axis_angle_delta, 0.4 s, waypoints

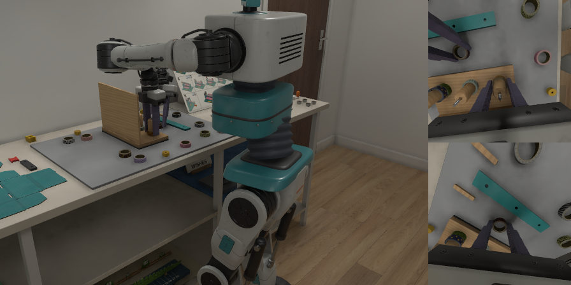R 538 -120 826, -9 30 -95, -95 -30 0, 41. L 465 2 848, 0 0 -100, -98 22 0, 41. Base. Camera -456 1039 1359, 49 -79 -38, -85 -53 2

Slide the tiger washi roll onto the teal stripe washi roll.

right position: 0.0 0.0 0.0; rotation: -0.82 -0.18 -0.55 0.5; gripper: 3.6
left position: 0.0 0.0 -0.5; rotation: 0.34 -0.37 -0.86 0.1; gripper: 5.6
base: 0.0 0.0 0.0
